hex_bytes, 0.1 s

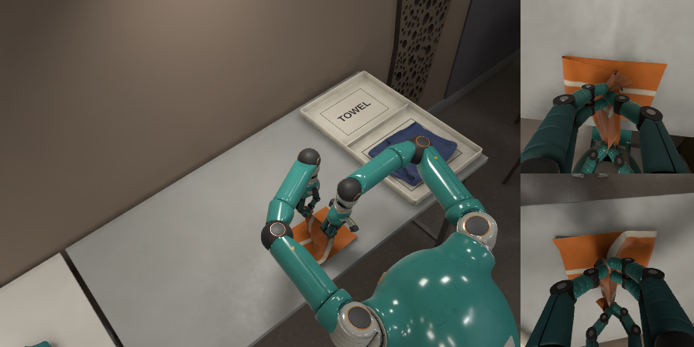R 138 1449 930, -18 98 2, -80 -13 -59, 0, tips 0 -7 143, 12 8 145, -12 10 146. L 60 1462 1026, -3 99 -16, 82 12 56, 0, tips 0 5 143, 12 -7 146, -12 -6 145. Base. Camera 2367, -6 77 63, 100 7 0

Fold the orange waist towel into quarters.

80A7BE8557E1803802FFF8008008008008008008008008007FF85A84B8288067FAFFF800800800800800800800800800800800800
